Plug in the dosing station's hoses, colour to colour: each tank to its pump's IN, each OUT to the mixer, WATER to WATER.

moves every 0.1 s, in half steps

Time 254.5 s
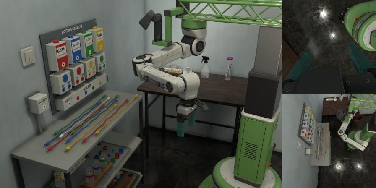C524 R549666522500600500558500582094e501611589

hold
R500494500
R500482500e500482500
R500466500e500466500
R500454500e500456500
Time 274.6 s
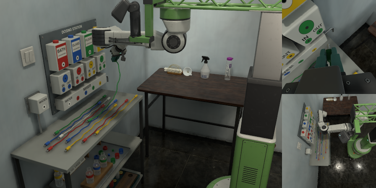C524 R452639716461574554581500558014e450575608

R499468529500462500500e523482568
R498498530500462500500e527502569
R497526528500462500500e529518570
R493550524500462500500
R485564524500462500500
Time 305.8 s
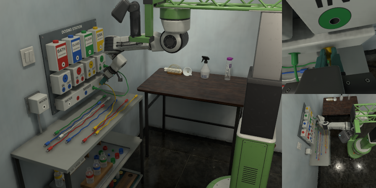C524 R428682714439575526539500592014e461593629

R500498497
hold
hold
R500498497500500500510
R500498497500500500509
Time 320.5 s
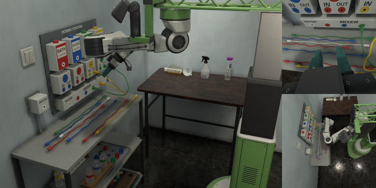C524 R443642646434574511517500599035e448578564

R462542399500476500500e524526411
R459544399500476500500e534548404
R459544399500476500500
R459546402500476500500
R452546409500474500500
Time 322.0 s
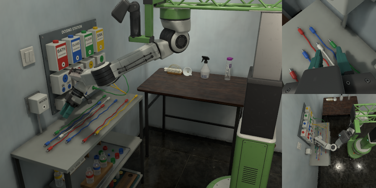C524 R387685593447574460440500580035e457607551

R447568489500486500500e495536563
R467558491502492501500
R482540497
R493522500
R497508500
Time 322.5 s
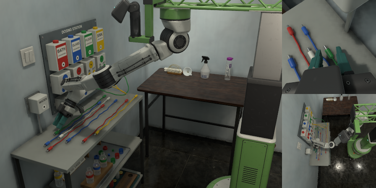C524 R379698591450574456434500575035e457614562

hold
hold
hold
hold
R497514498500492500497
R493530495500486500497
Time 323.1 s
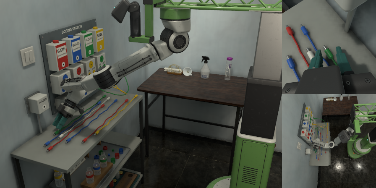C524 R379698591450574456433500575035e457615563

R493534495
R496526495
R498514496500500500500
R497506500
R499504502500500500468
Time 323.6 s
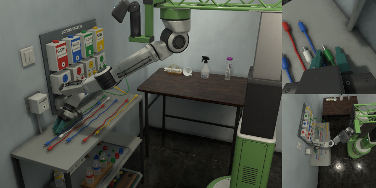C524 R378705590453574452429500570032e457618569

R500504500
hold
hold
hold
hold
hold
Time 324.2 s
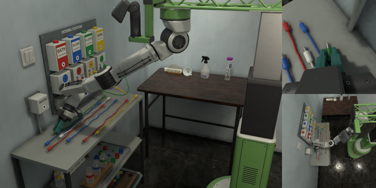C524 R377705589453574452429501570014e457618569

Re511518495
Re519534494
R500504503e525540493
Re525540496
Re526538499
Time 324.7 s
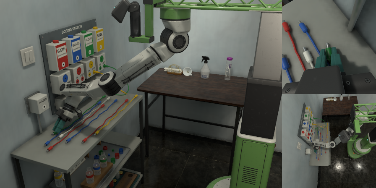C524 R377705589453574452429501570014e462625568

Re526538501
Re527538504
Re527538507
Re527536510
Re527536514
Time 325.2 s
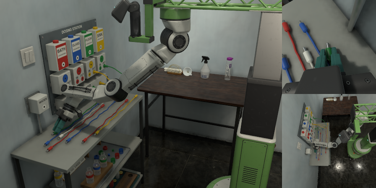C524 R377705589453574452429501570014e468634569

Re527534517
Re528532520
Re527530521
Re525530523
Re524528525
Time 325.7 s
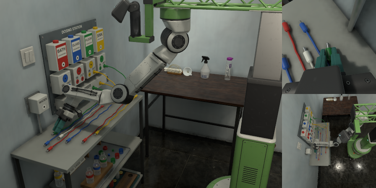C524 R377705589453574452429501570014e475642574

Re523524526
Re520520527
Re520520527
Re519518528
Re518516530
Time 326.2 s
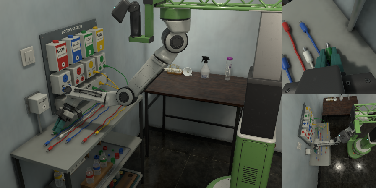C524 R377705589453574452429501570014e480647581

Re518514530
Re516512529
Re515510530
Re514508529
Re514506529
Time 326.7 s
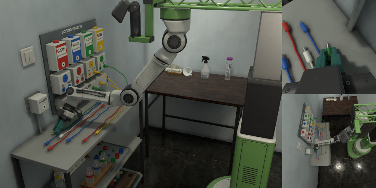C524 R377705589453574452429501570014e484650588

Re512506531
Re511504530
Re511502530
Re510502531
Re510500531
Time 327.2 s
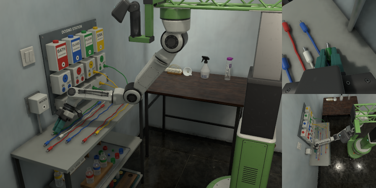C524 R377705589453574452429501571014e487651596

Re507498532
R503502502e508500530
R514482505e520510520
R524456507500502500500
R529420508497504505500
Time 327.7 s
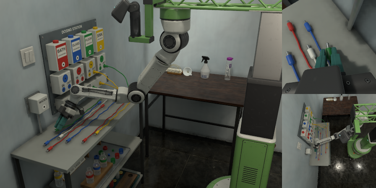C524 R381698590452574453430500571014e492653602

R527396510493506507500
R522384513490510510500
R516380512488512514500
R515378510488512514500
R514376512488512514500
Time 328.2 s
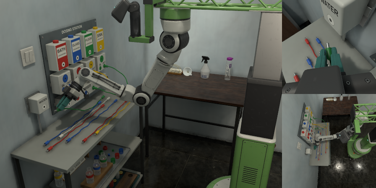C524 R386667594440564452438500578014e500657602

R514378515488512514500
R514378515490512515500
R514378515490512515500
R514378515490512515500
R514378515490512515500
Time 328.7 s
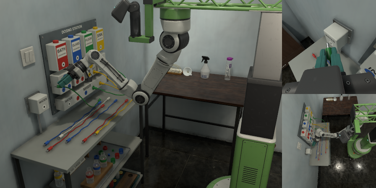C524 R390635598427550454447500585014e499656604

R514378515491512516500
R515380513491512516500
R514380515491512516500
R514378515491512516500
R514378515493512517500
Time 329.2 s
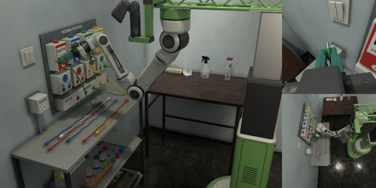C524 R393606601416537459456500590014e493651608

R516378516493512517500e466466530
R516378516493512517500
R514378518493512517500
R518384520494512515500
R531408542497516510500
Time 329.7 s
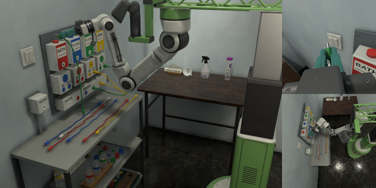C524 R399571607407520469468500595014e482640616

R541446566500520503500
R547500582502518494500
R549546589503516485500
R549570589504514481500
R549574589503516478500
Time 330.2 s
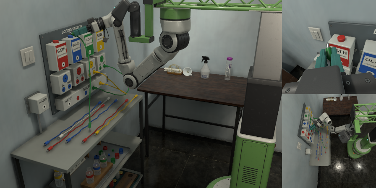C524 R410576627406528483482500598014e488640623

R549572589503516478500
R552572589502514480500
R552572589502514480500
R551572588501514478500
R551572588501516478500
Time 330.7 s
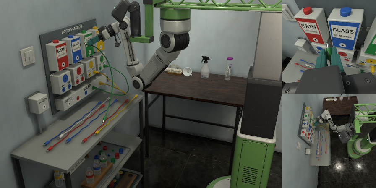C524 R425597653412548497497501600014e499646627

R552572589501516478500
R552572589501516478500
R552572589500514480500
R552570589500516480500
R551570588498516479500
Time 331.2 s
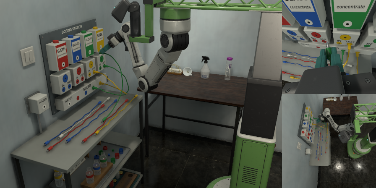C524 R439616677423564508511500599014e508649629

R546572587498516479500
R542574589498518482500
R529578590498520486500
R516580588498522489500
R496580585499522492500
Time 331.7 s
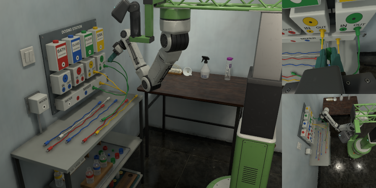C524 R447635698434573517526501597014e513649631

R478580580501522496500
R461572568501520498500
R453562552502514501500
R458544534502508501500
R467528518
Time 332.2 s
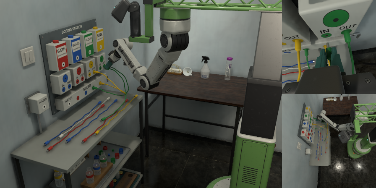C524 R438654715439575526539500592014e510647632

R480510508
R492502501
hold
hold
R492496501500504500500
R486494502500508500500
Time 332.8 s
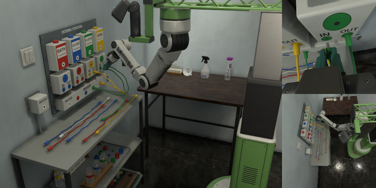C524 R435655716439575527541500591014e509647633

R483496503
R487498505
R485498507
R483498507
R480498508500500503500
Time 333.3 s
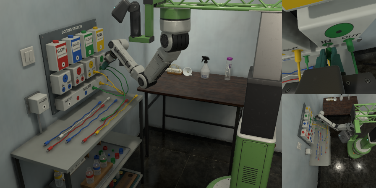C524 R432655717440575528543500590014e507645634

R473498510503500507500
R472496512
R467494516505502506500
R464494516507502510500
R464496516
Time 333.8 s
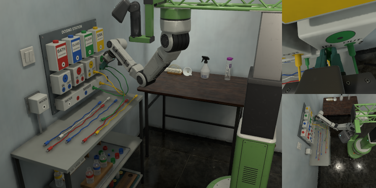C524 R429655718440575528543501590014e505643635

R469496512
hold
hold
hold
R477496508
R484498506505500506500
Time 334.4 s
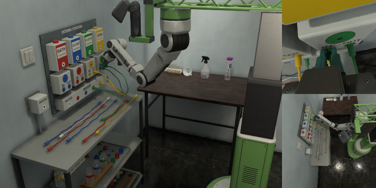C524 R429654718440575528543501590014e505643635

R493498503
R501498498503500502500
R501498498
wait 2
R501498498500500500510
R501498498500500500509
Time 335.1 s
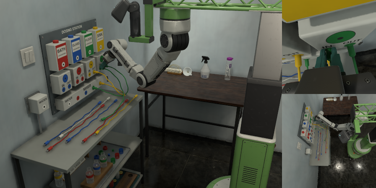C524 R429654718439574529543500590014e506644634

hold
hold
hold
hold
hold
hold
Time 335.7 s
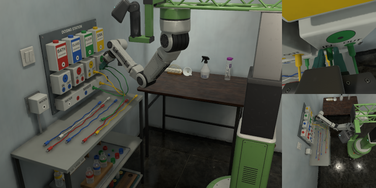C524 R429654718439574529543500590023e506644634

R511494495
R528482488e520512497
R552472478
R574466469500496500500
R583476459500486500500
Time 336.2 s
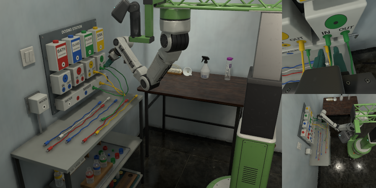C524 R442648713439574528541500591023e511648632

R586500451500476500500
R570520437500466500500
R541530421498462499500
R515534410498460499500
R498536400498460499500
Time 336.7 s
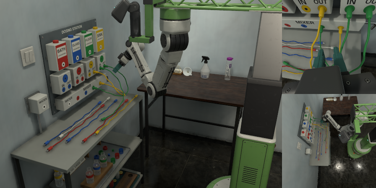C524 R454654693433574508511499599023e520656623

R487536395500460500500
R482536391499460502500
R482536391498460499500
R481534393498460499500
R479534392500460500500
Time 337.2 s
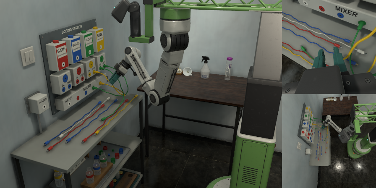C524 R449664664435574483475500597023e524662611

R482534391500462500500
R482534391500462500500
R482534391500460500500
R483534392500460500500
R484534395500462500500
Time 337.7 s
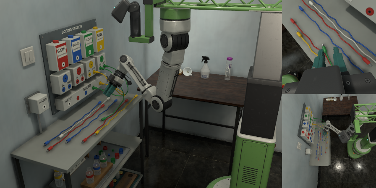C524 R444672638444574464445499584023e526666599

R483534392498462499500
R483532392498462499500
R485534394500462500500
R485534396500460500500
R485534396500460500500
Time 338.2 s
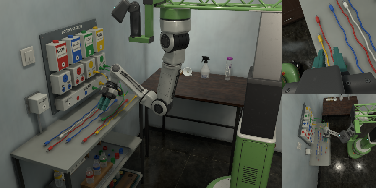C524 R440682607462574445417500556023e527667592

R485532396500462500500
R487542412500470500500
R488558445500484500500
R491560471
R494548484
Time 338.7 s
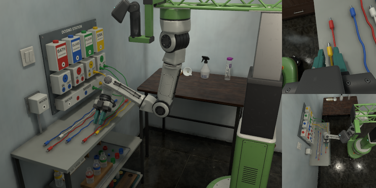C524 R436696590473574439408500540023e527667588

R497528493
R498510499
R500502500
hold
hold
R495514489500498500500
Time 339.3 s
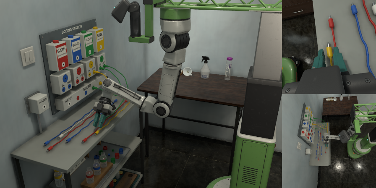C524 R436698589473574439409500540023e528668587

R492530480
R493528483
R499518492
R504510498
R510504497
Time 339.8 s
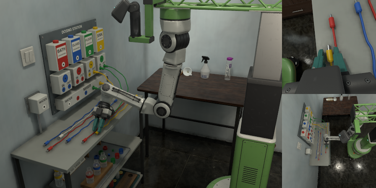C524 R435704586473574439408500539023e528668586

hold
hold
R502504504
R503508507
hold
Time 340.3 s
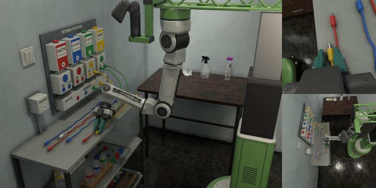C524 R436705586473574439408499539023e529668585

R502506504
hold
R502506501500502497477
hold
hold
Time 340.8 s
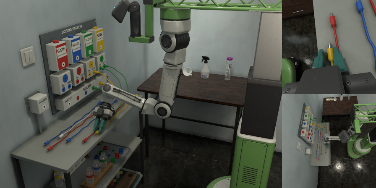C524 R436705586473574438408499540020e529668585

R503506502501500498500
hold
hold
hold
hold
R502480501
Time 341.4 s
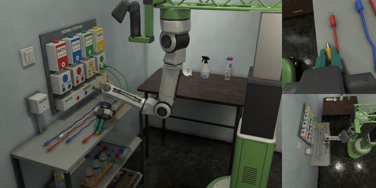C524 R436705587473574438408499540014e529668585

R500454503500502497500
R491422506496506502500
R483402510492510504500
R475390514488514506500
R470386518485518507500
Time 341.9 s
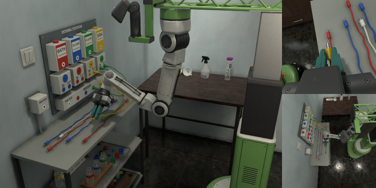C524 R432681589465569437412499548014e526667589

R469388520484520508500
R469388520486520510500
R470388518486520510500e481490538
R470386518486522510500
R471388521485522511500
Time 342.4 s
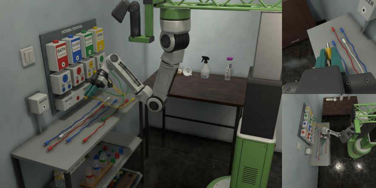C524 R424651595448558437423500564014e520665598

R472388519486520512500
R472386519488520514500
R472386522488520514500
R473388520488520514500
R472388522488522514500
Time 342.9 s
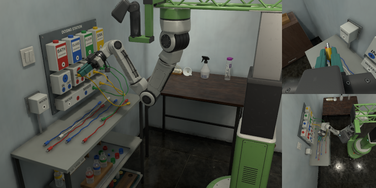C524 R417621600430544443437500577014e511660608

R471386521489522512500
R472386522491520513500
R474386523491520516500
R472388522491522516500
R472388522491522516500
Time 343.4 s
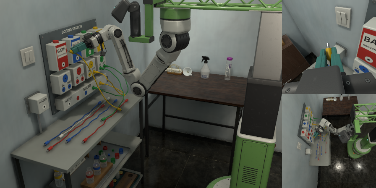C524 R409591606416530455453500588014e498650618

R474386523491522516500
R475388524494522515500
R481396530495524514500
R498446550498526503500
R517504569501528491500
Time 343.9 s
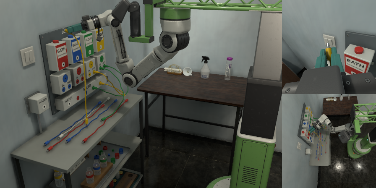C524 R406569616406521474473501596014e486638625

R531552574506526482500
R539580569505522476500
R543592567504520473500e549532503
R544592566504518473500
R544592566503518472500
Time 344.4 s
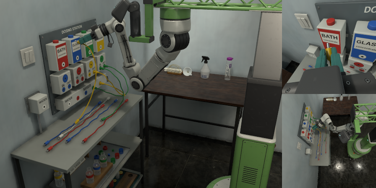C524 R416591635409541493493500600014e497645626

R544592566501518474500
R545590564501518474500
R545590564500518473500
R544590566500520473500
R542590565499520474500
